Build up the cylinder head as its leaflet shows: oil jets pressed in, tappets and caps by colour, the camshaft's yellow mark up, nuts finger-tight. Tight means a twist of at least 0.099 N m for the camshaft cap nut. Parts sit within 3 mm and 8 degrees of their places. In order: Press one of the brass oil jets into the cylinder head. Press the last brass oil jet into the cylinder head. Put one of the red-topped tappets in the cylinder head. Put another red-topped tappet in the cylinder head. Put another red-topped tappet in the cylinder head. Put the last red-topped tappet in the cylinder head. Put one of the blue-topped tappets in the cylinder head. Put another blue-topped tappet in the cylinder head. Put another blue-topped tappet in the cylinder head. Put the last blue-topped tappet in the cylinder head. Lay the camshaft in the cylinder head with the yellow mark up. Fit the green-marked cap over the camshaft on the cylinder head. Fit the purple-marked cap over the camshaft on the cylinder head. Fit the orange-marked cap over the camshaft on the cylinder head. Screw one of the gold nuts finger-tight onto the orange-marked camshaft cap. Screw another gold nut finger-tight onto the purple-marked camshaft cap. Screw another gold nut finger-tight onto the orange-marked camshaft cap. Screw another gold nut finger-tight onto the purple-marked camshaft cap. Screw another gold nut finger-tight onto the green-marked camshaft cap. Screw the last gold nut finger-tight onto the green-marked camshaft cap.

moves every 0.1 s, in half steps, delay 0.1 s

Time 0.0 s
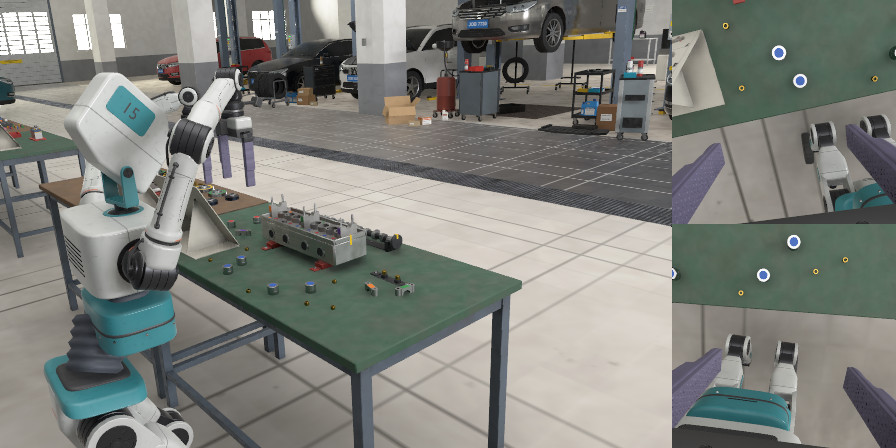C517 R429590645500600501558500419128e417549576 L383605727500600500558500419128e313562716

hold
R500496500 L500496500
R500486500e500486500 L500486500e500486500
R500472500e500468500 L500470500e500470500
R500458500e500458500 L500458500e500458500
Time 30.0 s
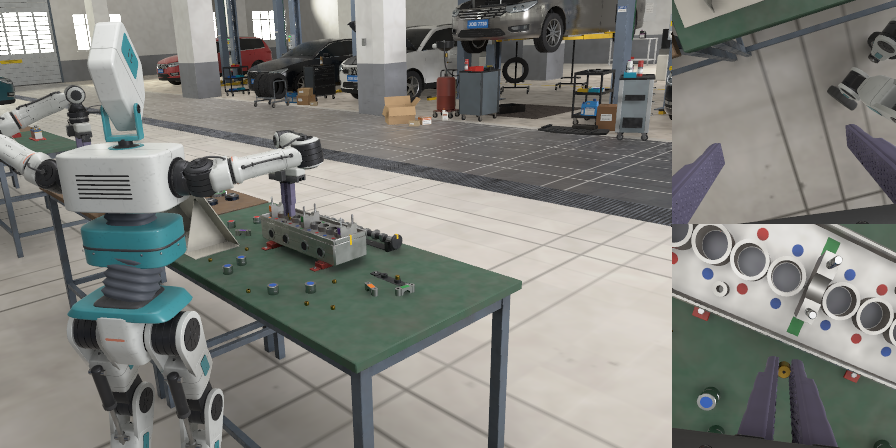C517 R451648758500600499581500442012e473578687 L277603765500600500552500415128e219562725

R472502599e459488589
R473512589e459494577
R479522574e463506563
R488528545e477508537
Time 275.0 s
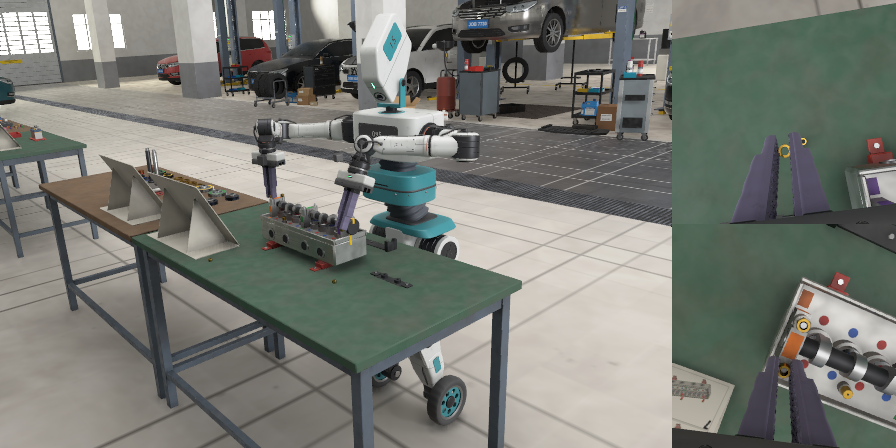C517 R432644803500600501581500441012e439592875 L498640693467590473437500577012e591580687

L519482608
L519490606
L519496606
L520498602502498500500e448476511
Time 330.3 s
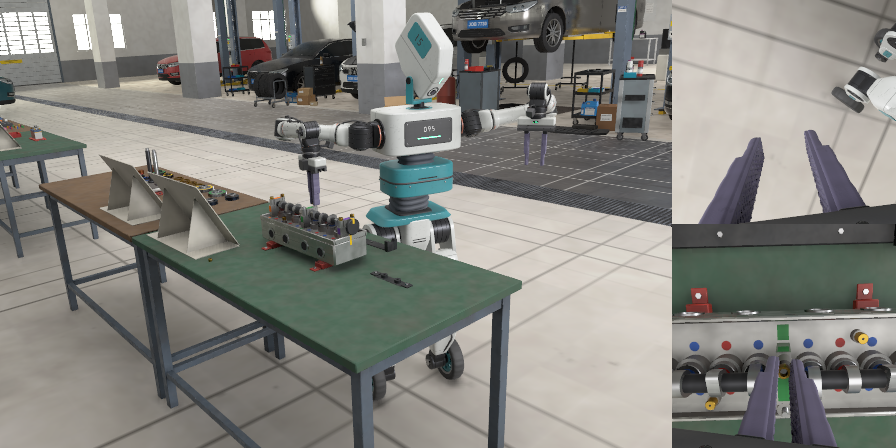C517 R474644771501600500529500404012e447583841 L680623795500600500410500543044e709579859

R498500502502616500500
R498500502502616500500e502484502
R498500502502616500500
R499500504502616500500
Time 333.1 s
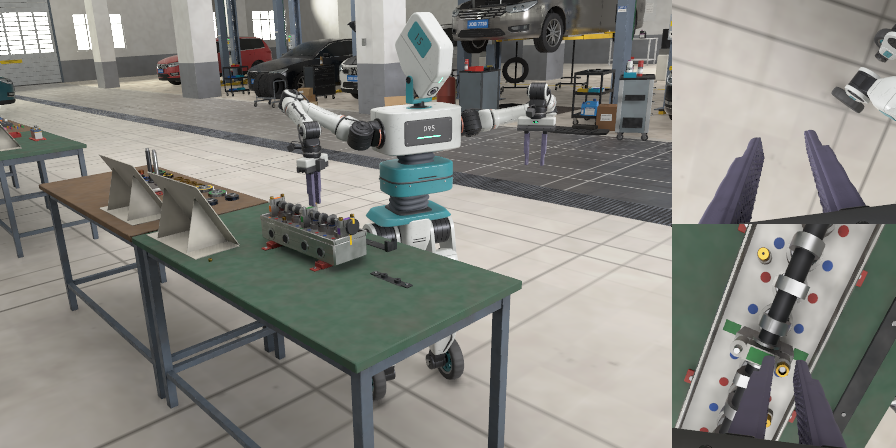C517 R474644771500600500543500590021e453561842 L680623795500600500410500543044e709579860

R500500500500386500500e488532502
R500500500500384500500
R498500500500386500500e490530503
R500500500500386500500
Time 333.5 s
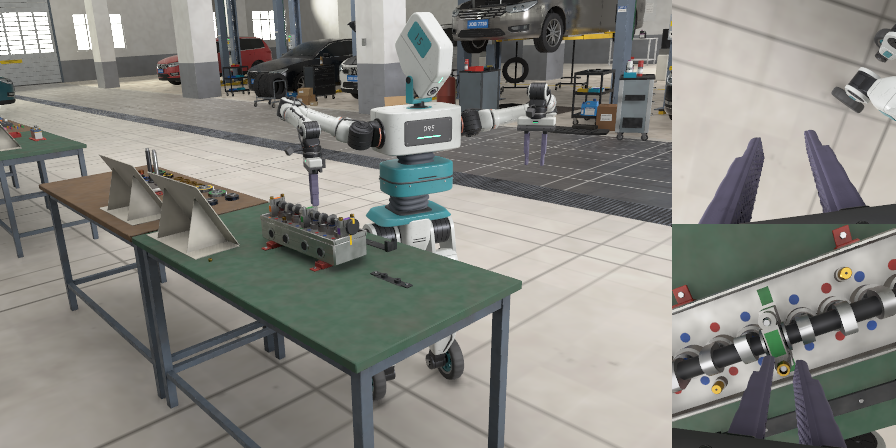C517 R474644771500600500449500586021e451567842 L680623795500600500410500543044e709579860

R500500500500384500500
R500500500500384502500e492528499
R500500500500384502500
R500500500500386500500
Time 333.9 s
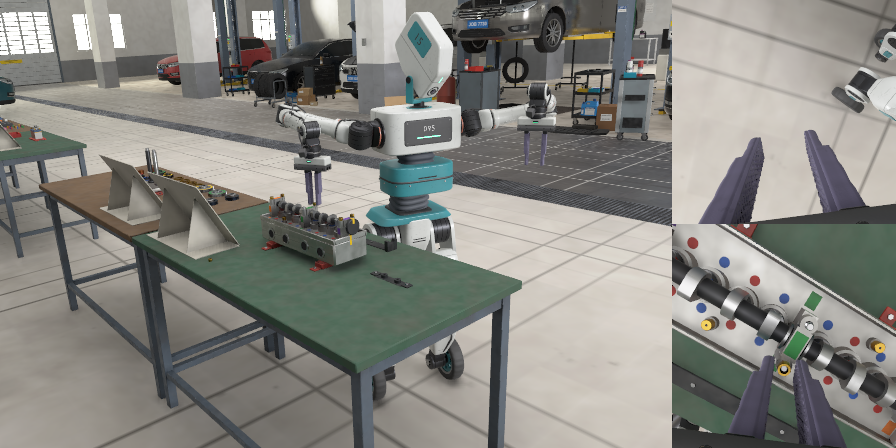C517 R474644771500600499404500527021e449573842 L680623795500600500410500543044e709579860

R500500500500386500500e494524499
R500500500500384500500
R500500500500384500500e495524495
R500500500500386500500
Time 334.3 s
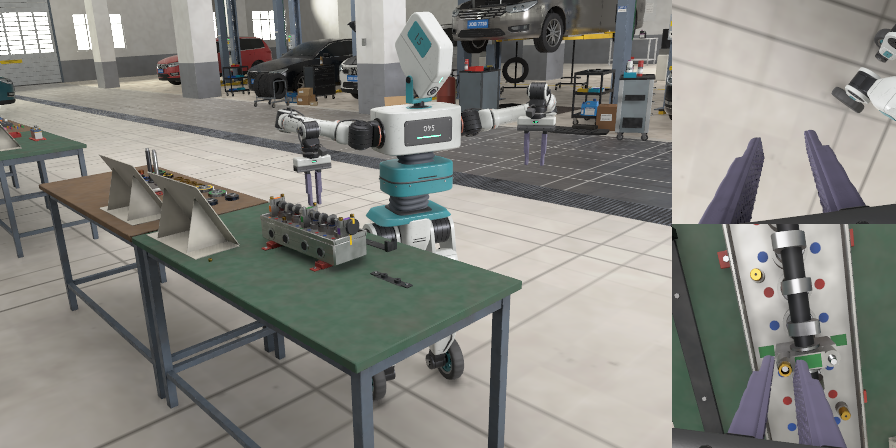C517 R474644771501600500418500443021e448578842 L680623795500600500410500543044e709579860

R500500500500386502500e495524495
R500500500500384502500
R500500500500384500500
R500500500500386500500e496518497
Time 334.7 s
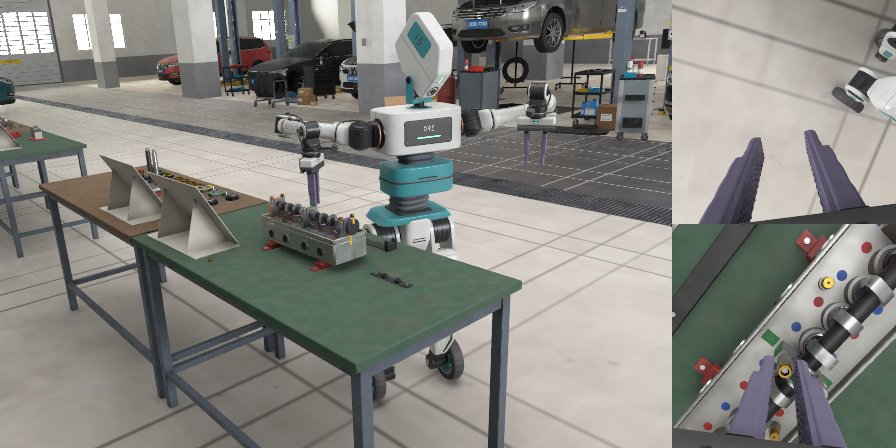C517 R474644771500600500490500400021e447582841 L680623795500600500410500543044e709579860

R500500500500386500500
R500500500500384500500e497518495
R500500500500384500500
R500500500500386500500e497520495
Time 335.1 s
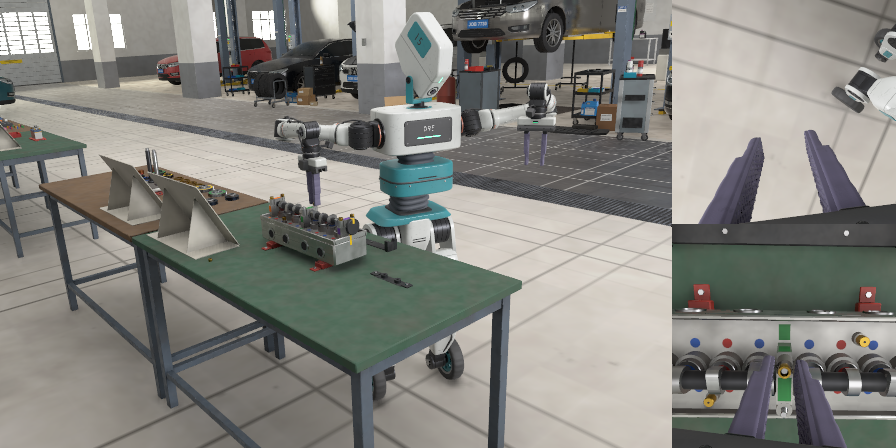C517 R474644771500600501577500437021e447586840 L680623795500600500410500543044e709579860

R500500500500386500500
R500500500500410500479
R500500500500456500500
R500500500
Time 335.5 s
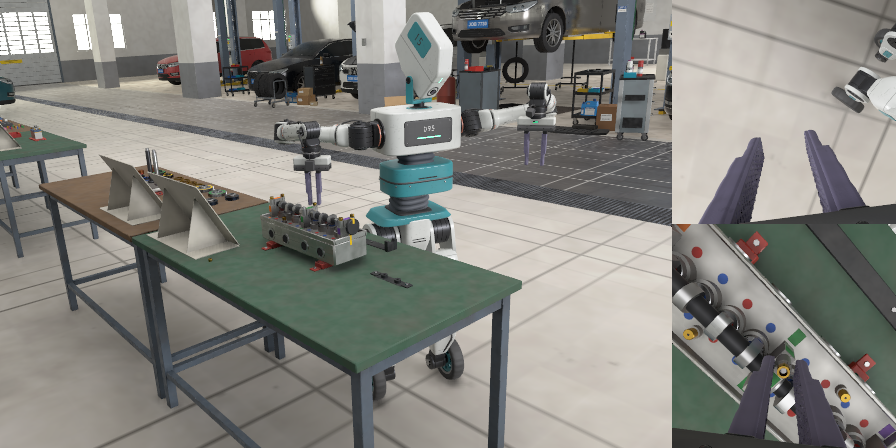C517 R474644771500600501599500483021e446588840 L680623795500600500410500543044e709579859

hold
hold
hold
R502500500500526500500
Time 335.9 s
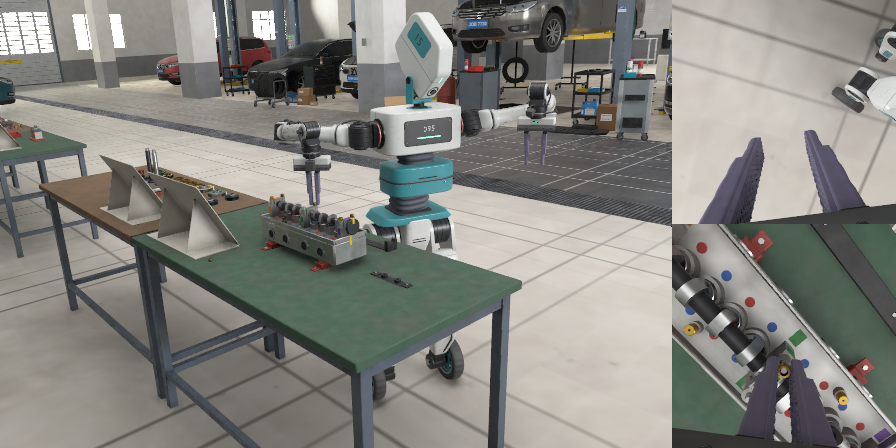C517 R474644771500600501599500483012e446588840 L680623795500600500410500543044e709579859

R502500500500572500500e500498502
R500500500500604500500
R500500500500614500500
R500500500500616500500e503482507
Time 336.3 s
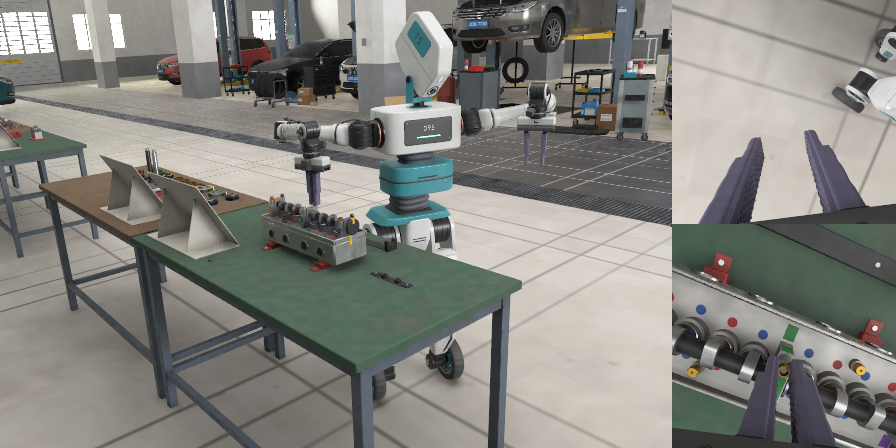C517 R474644771500600500566500425012e447586840 L680623795500600500410500543044e710579860

R500500500500616500500
R500500500500616500500e501490504
R500500502500616500500
R500500502500614500500
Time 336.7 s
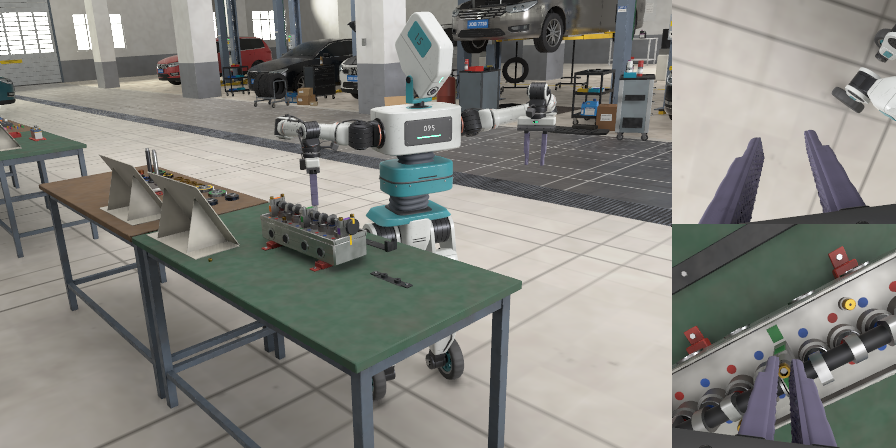C517 R474644771500600499473499404012e447582841 L680623795500600500410500543044e710579860

R500500502500614500500e505480505
R500500502502616500500
R499500504502616498500e504482503
R499500504500616498500
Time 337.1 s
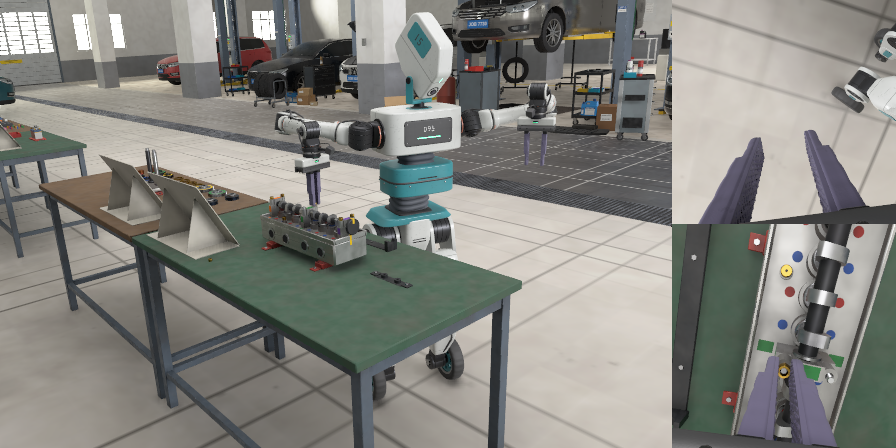C517 R474644771500600499414500449012e448578842 L680623795500600500410500543044e709579860

R499500504502616500500e504478503
R501500504502616500500
R501500504502614498500e504480499
R501500504502614498500
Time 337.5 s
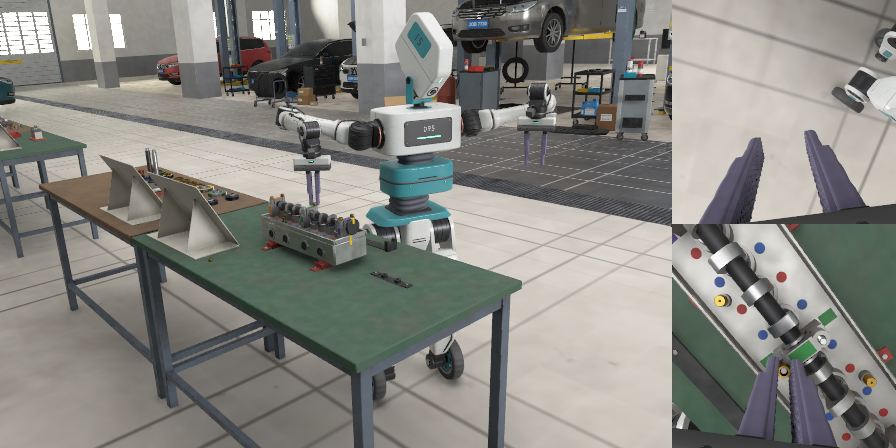C517 R474644771499600499406500533012e449573842 L680623795500600500410500543044e709579860

R501500504502616498500
R501500504500616498500e508478501
R503500505500614498500
R503500505500614498500
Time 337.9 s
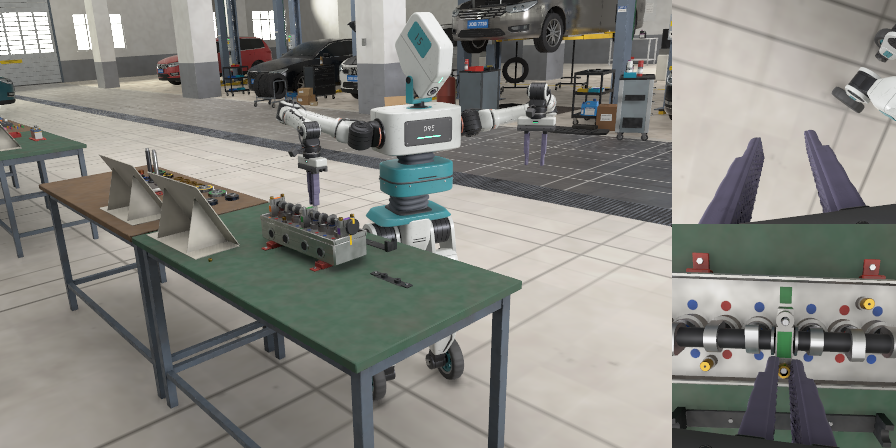C517 R474644771499600499465500593012e451567842 L680623795500600500410500543044e709579860

R504500503500616498500e510472497
R504500503500616498500
R504500503500616498500e510472497
R504500503500588498500
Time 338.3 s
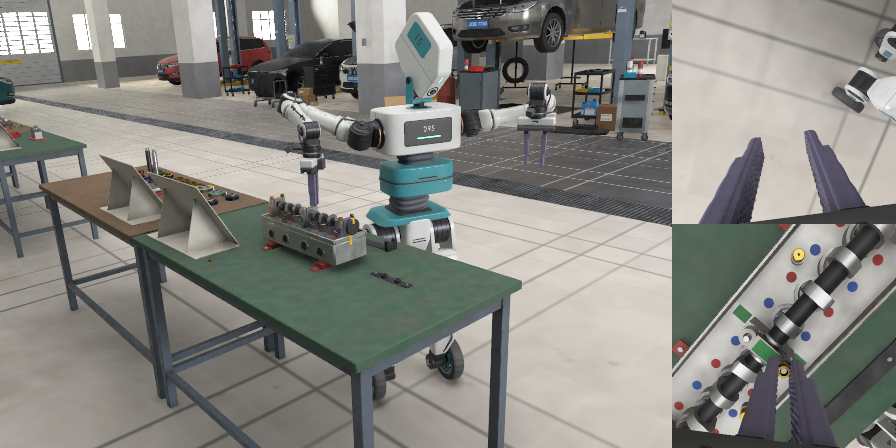C517 R474644771499600500549500587012e453561842 L680623795500600500410500543044e709579860

R504500503500542498500
hold
hold
R500500500500500500500
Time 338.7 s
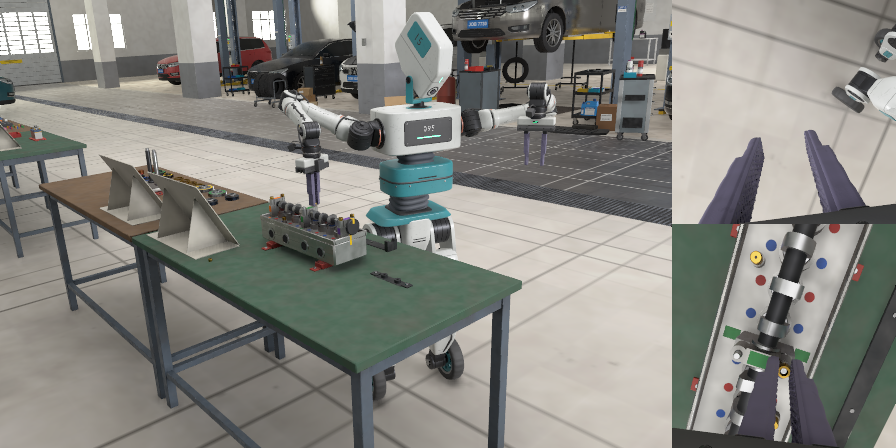C517 R474644771499600500565500576012e454559841 L680623795500600500410500543044e709579860

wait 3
R500500500500500500510
R500500500500500500509
hold
hold
R500500500500496500500
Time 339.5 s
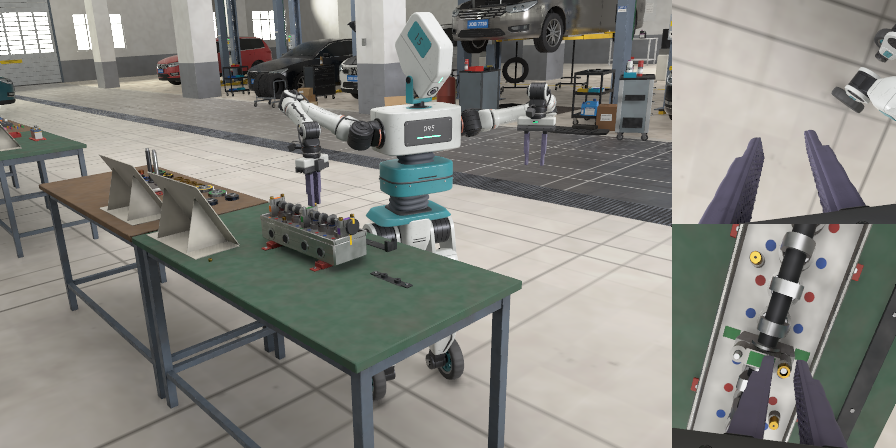C517 R474644771499600500565500576021e454559841 L680623795500600500410500543044e709579860

R502500500500460500500
R502500500500414500500
R502500500500390500500e488532502
R500500500500386500500
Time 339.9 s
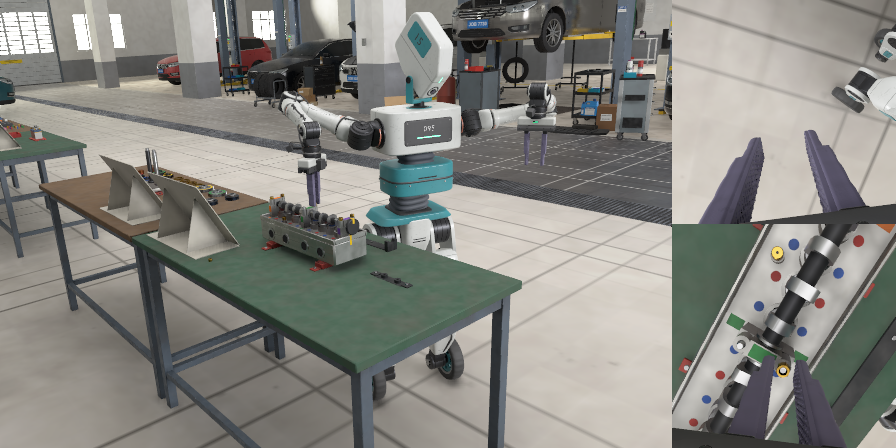C517 R474644771499600500517500599021e452563842 L680623795500600500410500543044e709579860

R500500500500384500500
R500500500502384500500e488532498
R500500500502386500500
R500500500500386500500
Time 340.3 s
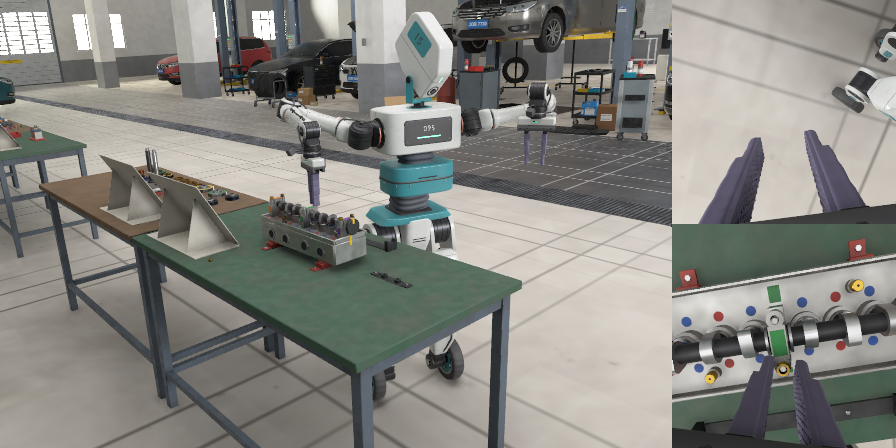C517 R474644771500600500444500583021e450570842 L680623795500600500410500543044e709579860

R500500500500384500500e494522501
R500500500500384500500
R500500500500386500500e494524499
R500500500500386502500
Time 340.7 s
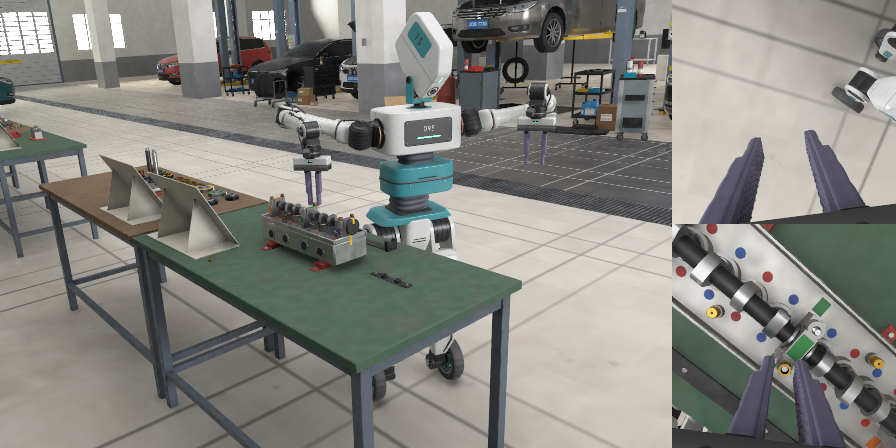C517 R474644771500600500401500511021e449575842 L680623795500600500410500543044e709579860

R500500500500384502500e494522497
R500500500500384500500
R500500500500386500500e494524497
R500500500500386500500
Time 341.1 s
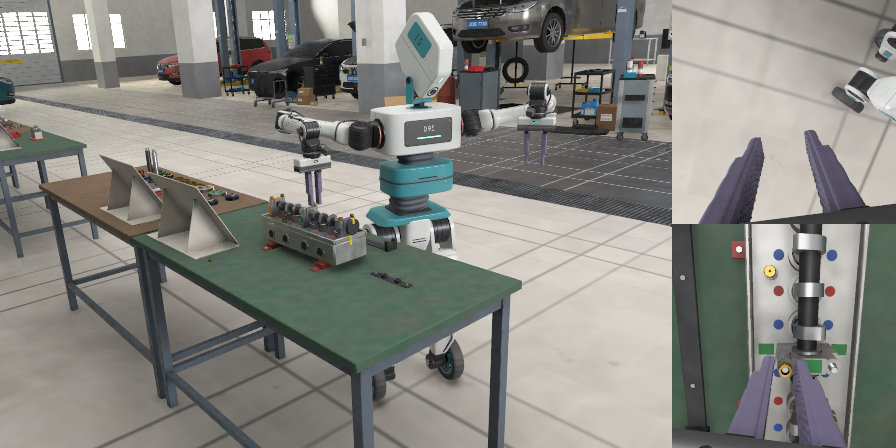C517 R474644771500600500428500431021e448580842 L680623795500600500410500543044e709579860

R500502500500384500500
R500500500500384500500e496518497
R500500500500384500500
R500500500500386500500e495524495
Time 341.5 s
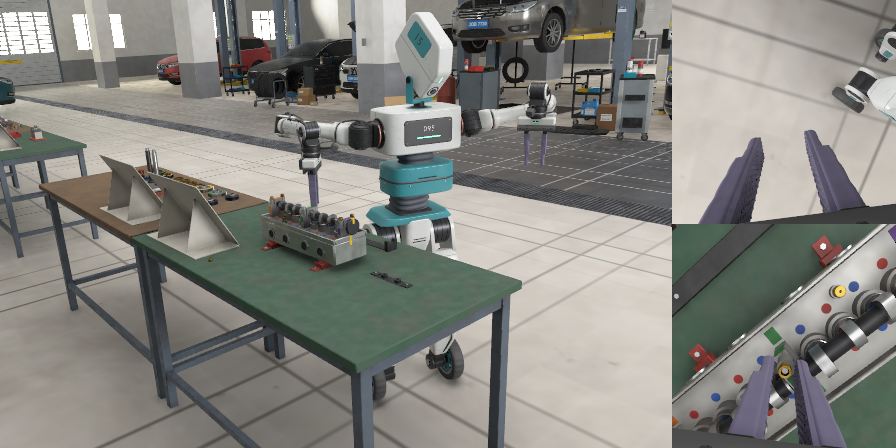C517 R474644771501600500507500400021e447583841 L680623795500600500410500543044e709580860

R500500500498386500500
R500500500498384500500
R500500502500384500500e499514496
R500500500500388500479
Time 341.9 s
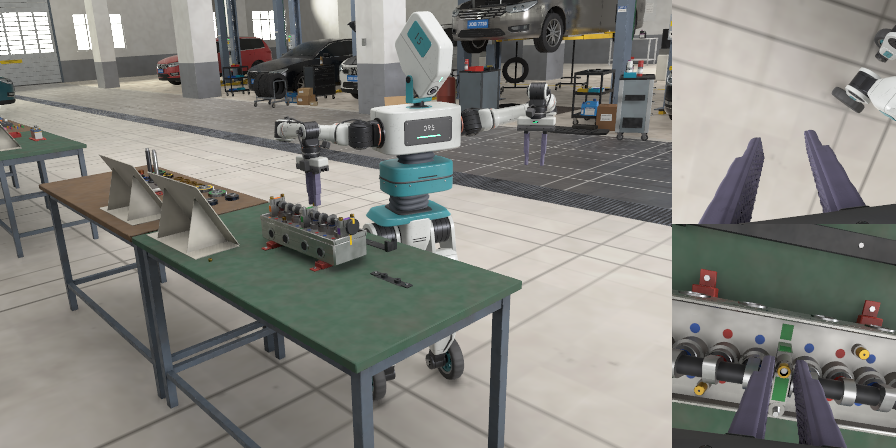C517 R474644772501600500587500451021e447587840 L680623795500600500410500543044e709579860

R500500500500424500500
R500500500500470500500
R500500500
hold
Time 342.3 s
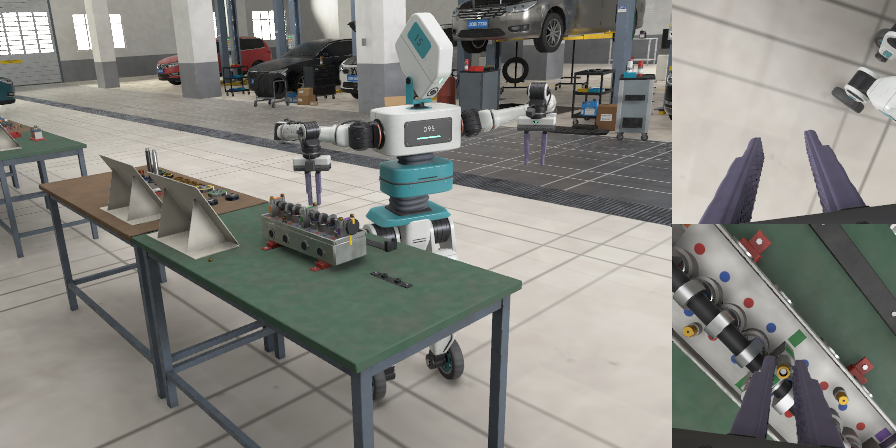C517 R474644772500600501598500483012e446588840 L680623795500600500410500543044e709580859

hold
R500500500500504500500
R500500500500540500500e500502500
R500500500500586500500
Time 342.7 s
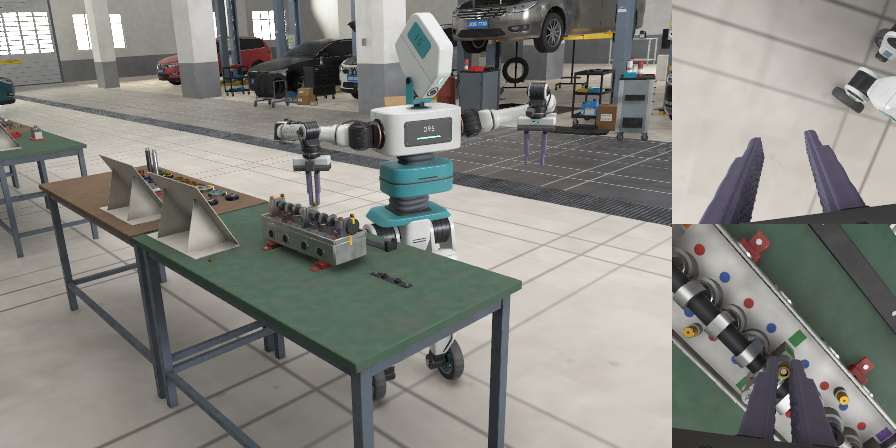C517 R474644772501600501592500462012e446588840 L680623795500600500410500543044e709579859

R500500500500608500500e501490504
R500500500500614500500
R500500500500616500500
R500500500500616500500e503486505
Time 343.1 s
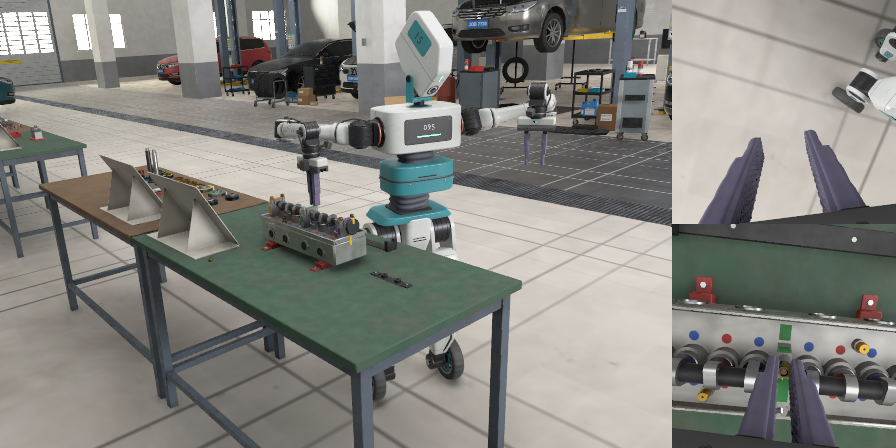C517 R474644771501600500541500409012e447584841 L680623795500600500410500543044e710579860

R498500500500614500500
R498500502502614500500
R498500502502616500500e504478503
R498500502502616500500
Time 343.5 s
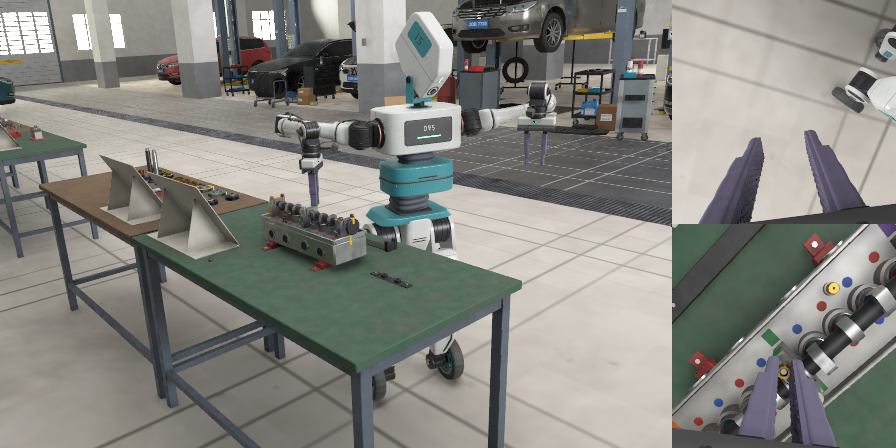C517 R474644771500600499447499415012e448580842 L680623795500600500410500543044e709579860

R497500504502616500500e502486502
R499500504502616500500
R499500504502616500500
R499500504502614498500e506478503
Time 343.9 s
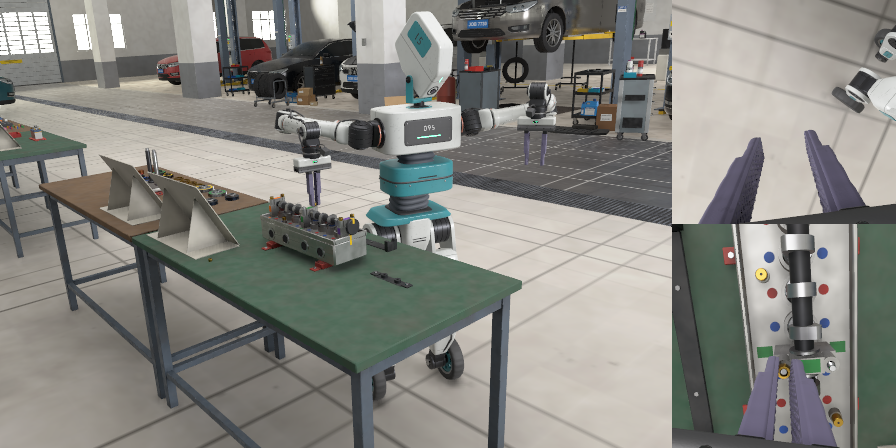C517 R474644771500600499403499475012e448576842 L680623795500600500410500543044e709579860

R499500506502614498500
R501500506502616498500e506478501
R501500506502616500500
R501500504502614498500e506474499
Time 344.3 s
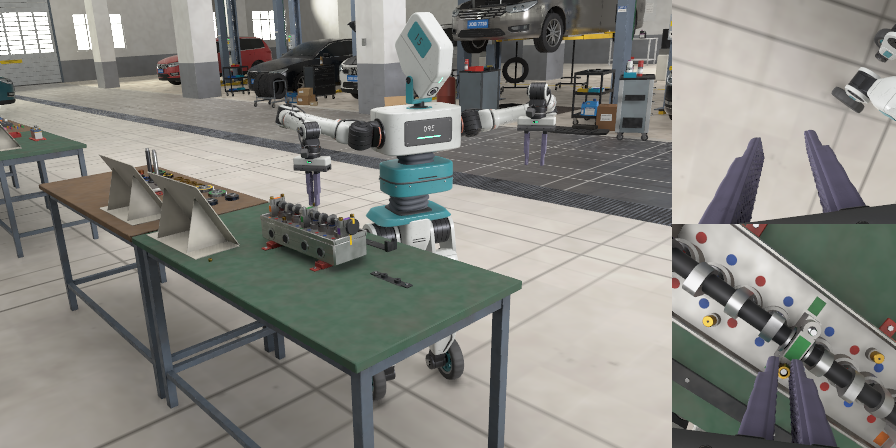C517 R474644771499600499425500567012e450571842 L680623795500600500410500543044e709579860

R503500505502614498500
R503500505502616498500e506478499
R503500505500616498500
R503500505500614498500
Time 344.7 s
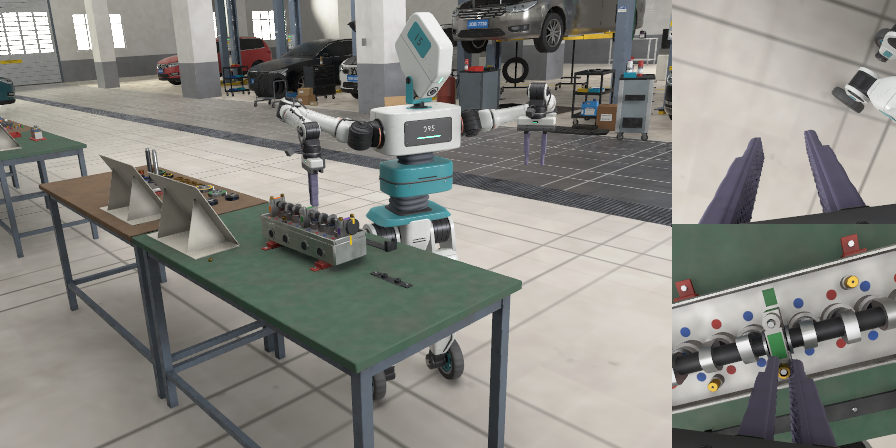C517 R474644771499600500503500600012e452565842 L680623795500600500410500543044e709579860

R504500503500614498500e511470495
R504500503500612498500
R504500503500576498500e507484497
R504500501500530498500
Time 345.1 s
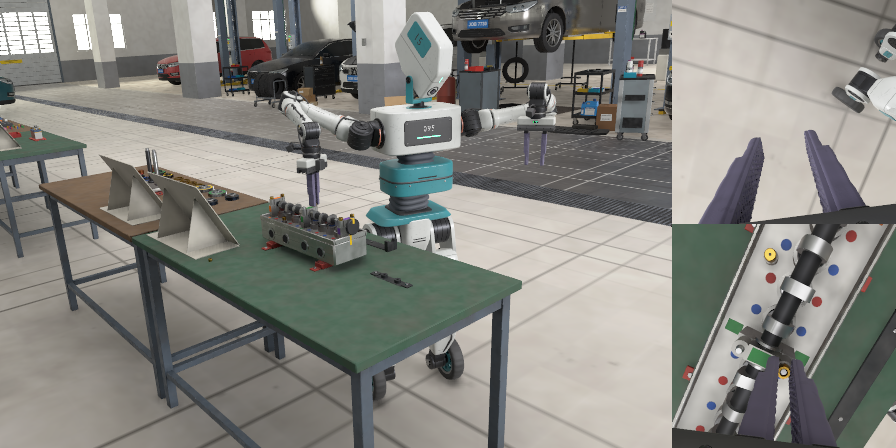C517 R474644771499600500562501578012e454560842 L680623795500600500410500543044e709579860

hold
hold
R504500501500500498510
R504500501500500498509
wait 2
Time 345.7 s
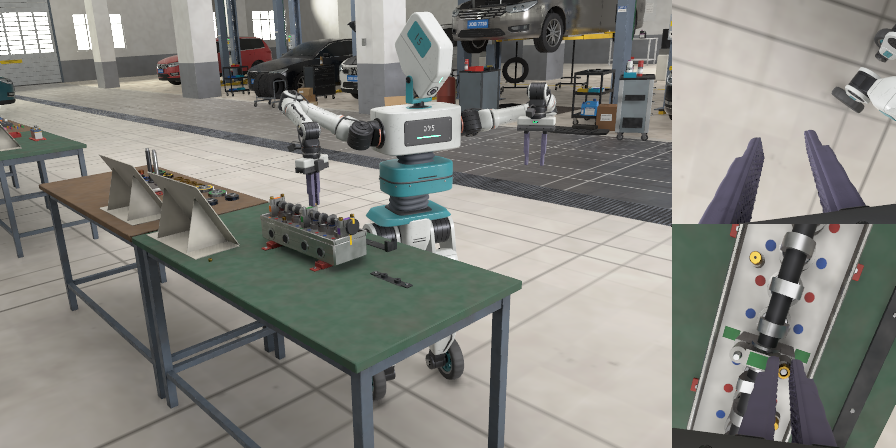C517 R474644771499600500565500576016e454560841 L680623795500600500410500543044e709579860

R500500500500496500500
R500500500500460500500
R500500500500414500500e492522501
R500500500500390500500
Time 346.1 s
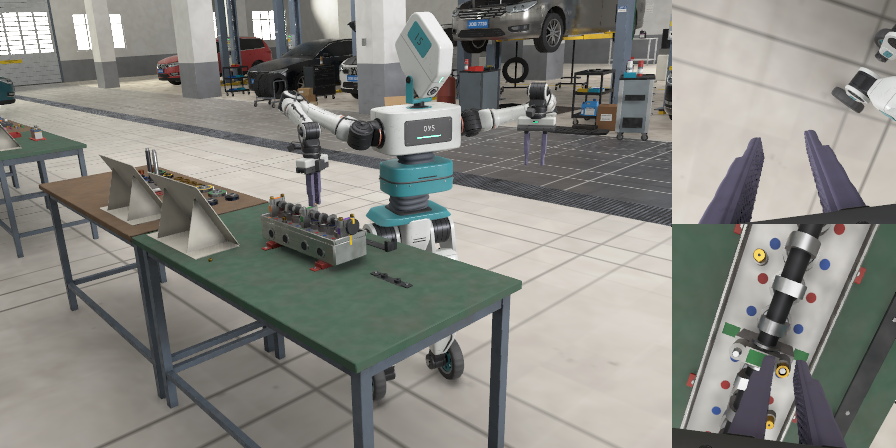C517 R474644771500600500547500588021e453562842 L680623795500600500410500543044e709579860

R500500500500386500500e490530501
R500500500500386500500
R500500500500384500500e490530501
R500500500500384502500
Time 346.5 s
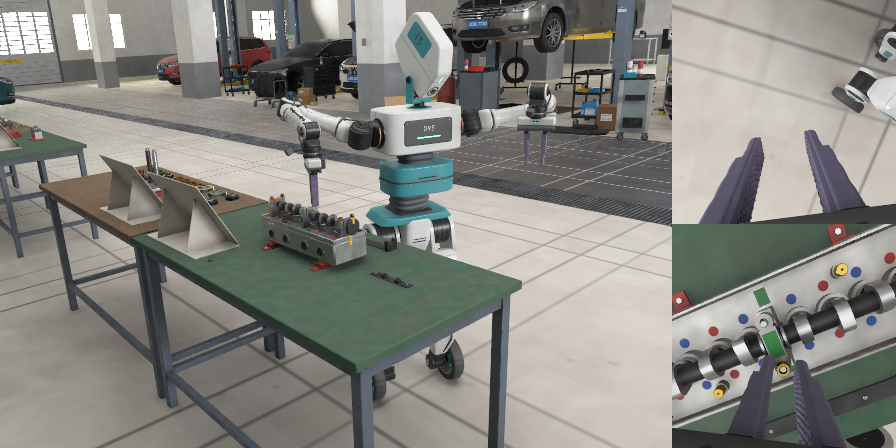C517 R474644771500600500464500593021e451568843 L680623795500600500410500543044e709579860

R500500500500384502500e492528499
R500500500500384500500
R500500500500386500500
R500500500500386500500e494522497
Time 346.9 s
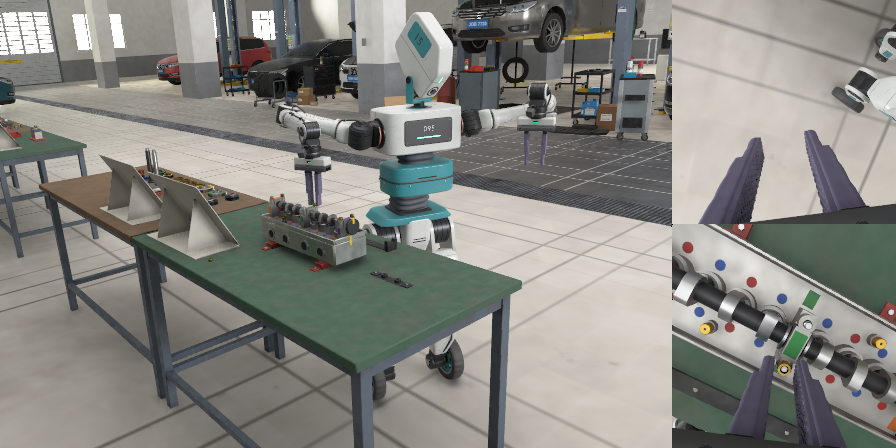C517 R474644771500600499402500521021e449573843 L680623795500600500410500543044e709579860

R500500500500384502500
R500500500500384502500e495524495
R500500500500386500500
R500500500500386500500
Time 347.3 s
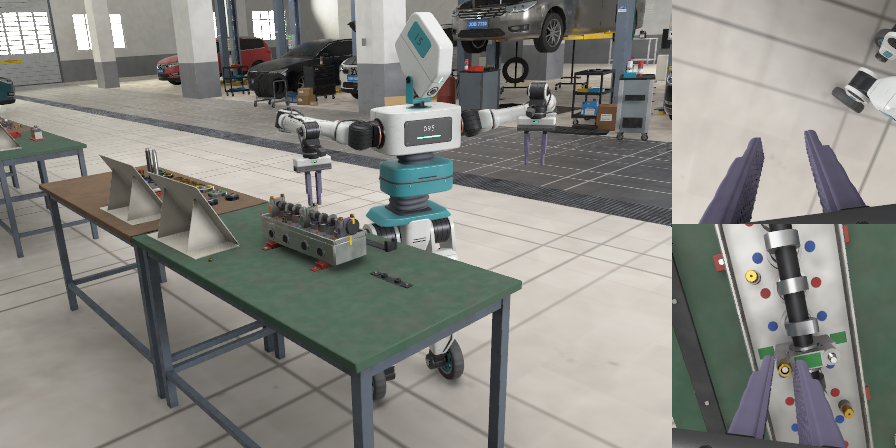C517 R474644771500600499415500448021e448579842 L680623795500600500410500543044e709579860

R500500500500384502500e495520495
R500500500500384502500
R500500500500386500500e497518495
R500500500500386500500
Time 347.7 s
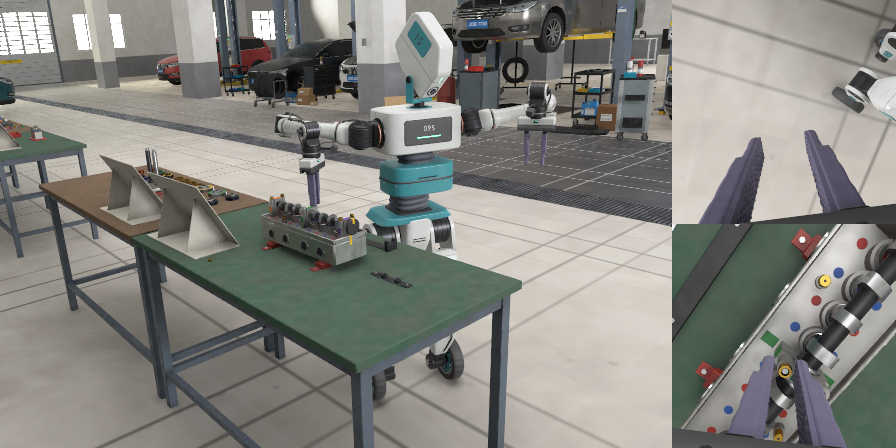C517 R474644771501600500496500400021e447583842 L680623795500600500410500543044e709579860

R500500500500384500500e497518495
R500500500500384500500
R498500500500386500500e497518495
R498500500500386500500
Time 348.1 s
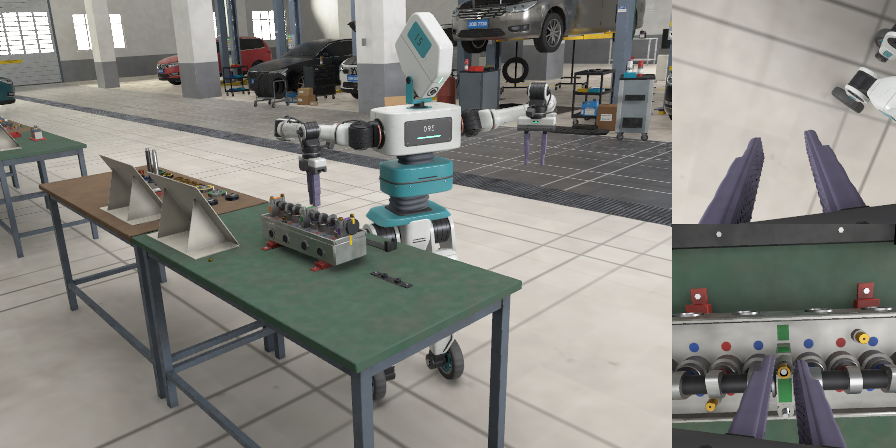C517 R474644771501600501566500425021e447586840 L680623795500600500410500543044e709579860

R500500500500388500479e497518495
R502500500500424500500
R500500500500470500500
hold
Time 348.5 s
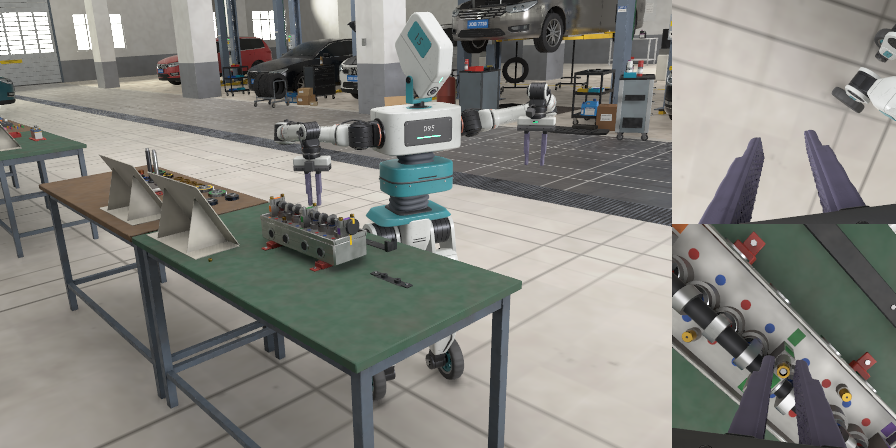C517 R474644771500600501598500482017e446589840 L680623795500600500410500543044e709579860

hold
hold
R500500500500502500500
R500500500500538500500
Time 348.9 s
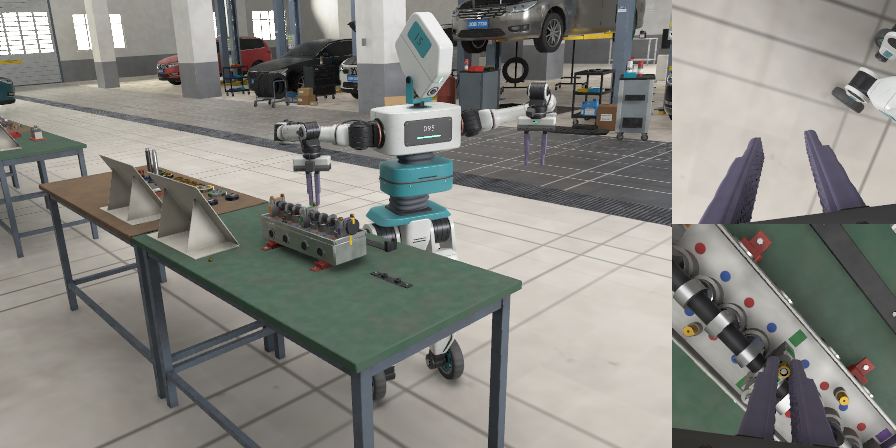C517 R474644771500600501598500478012e446588840 L680623795500600500410500543044e709579860

R502500500500586500500e501488504
R500500500500610500500
R500500500500616500500e503486507
R500500500500616500500
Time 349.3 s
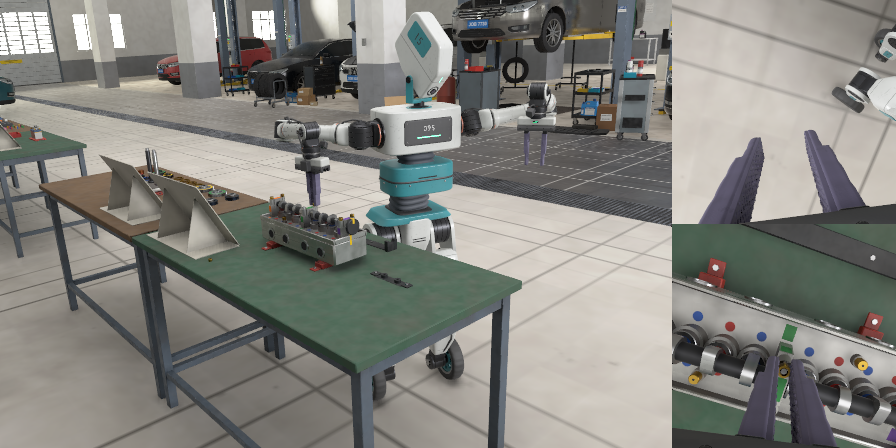C517 R474644771501600500560500420012e447585841 L680623795500600500410500543044e709580860

R500500500500616500500e501490504
R500500502500616500500
R500500502500616500500
R500500502502616500500e504480503
